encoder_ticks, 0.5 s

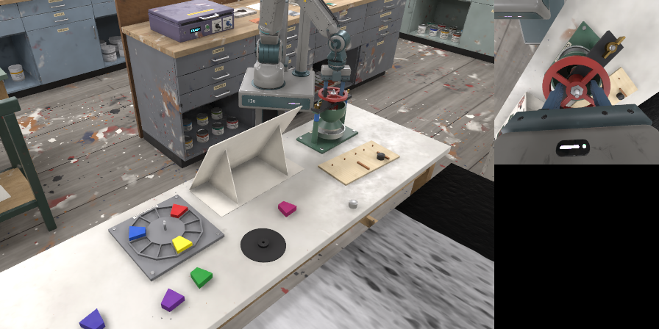R joints -2 17 54 125 -20 45 -116, 307 291 207, 0 1 -100, -9 100 1, 53. Torso joints 542. Base. Camera 1891 158 952, -81 -12 -58, -14 99 0
2025,2246,2662,3474,1825,2563,723,53,542,0,0,2048

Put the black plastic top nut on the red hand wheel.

2071,2197,2710,3372,1902,2694,648,53,542,0,0,2048
